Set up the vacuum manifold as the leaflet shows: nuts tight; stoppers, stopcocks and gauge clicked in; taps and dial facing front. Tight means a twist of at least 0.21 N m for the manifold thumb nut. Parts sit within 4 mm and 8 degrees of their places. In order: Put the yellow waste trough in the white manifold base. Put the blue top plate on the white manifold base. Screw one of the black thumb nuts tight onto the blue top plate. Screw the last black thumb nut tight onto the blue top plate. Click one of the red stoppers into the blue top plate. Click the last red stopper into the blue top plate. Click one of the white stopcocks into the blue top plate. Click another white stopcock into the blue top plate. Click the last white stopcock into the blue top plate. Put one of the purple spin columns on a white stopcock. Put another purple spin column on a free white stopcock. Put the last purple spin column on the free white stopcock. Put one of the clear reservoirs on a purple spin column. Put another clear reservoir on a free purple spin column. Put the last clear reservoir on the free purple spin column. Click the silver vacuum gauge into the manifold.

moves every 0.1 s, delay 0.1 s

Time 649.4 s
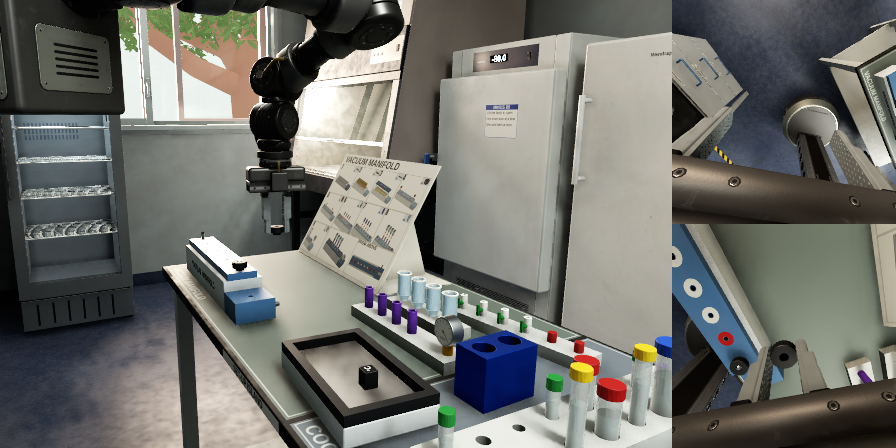C512 R469559511500600499594500535027e514459479 L321484566500600500596500471110e285394516

R467499536501466501500
R467499537500465501500
R466499537500465500500
R466500537501465500500
R466500536501465500500e456494527
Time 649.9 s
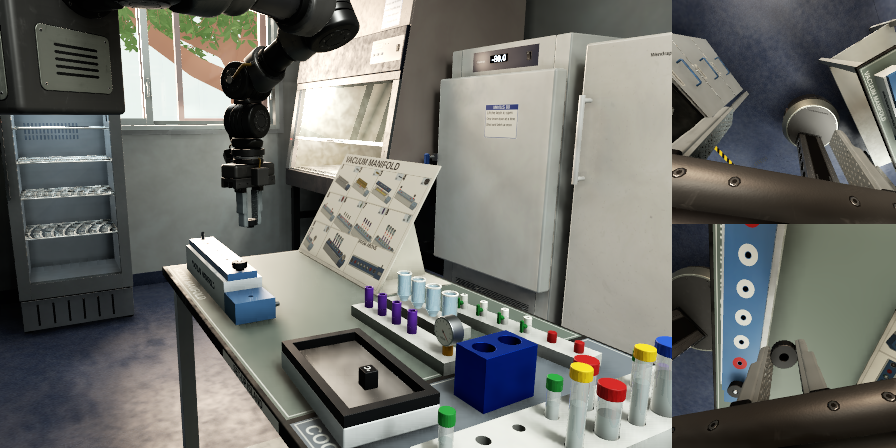C512 R453559529500600499558501581027e496459495 L321484566500600500596500471110e285394516

R466500537501465500500
R466499537501465500500
R467499536500465500500
R467499536500465500500
R467501536501466500500
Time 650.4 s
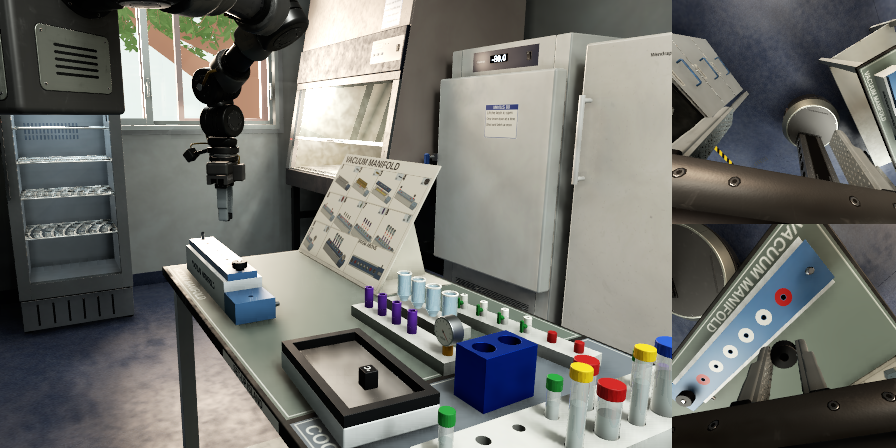C512 R436559547500600499502501600027e473457506 L320484566500600500596500471110e285394516

R469507534501469500500
R474513528501473500500
R484516518501482500500
R493516509
R500512502500498500500
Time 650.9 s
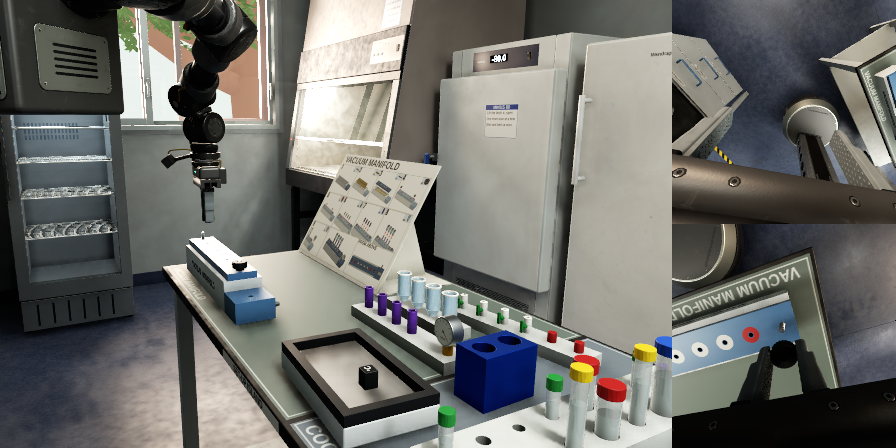C512 R424564560500600500459500591027e448462510 L320484566500600500596500471110e285394516

hold
R501501499
hold
hold
hold
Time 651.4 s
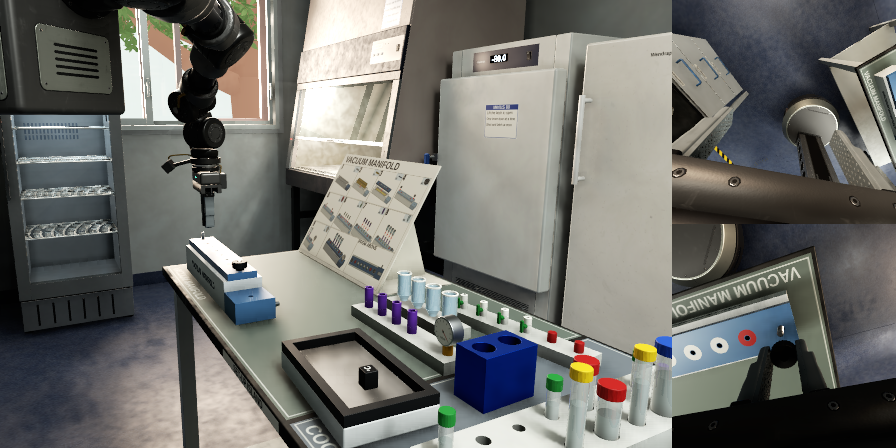C512 R424566560500600500459500591027e446464510 L320484566500600500596500471110e285394516

R498501499
R496502497
R494503496
R493502496
R493503497
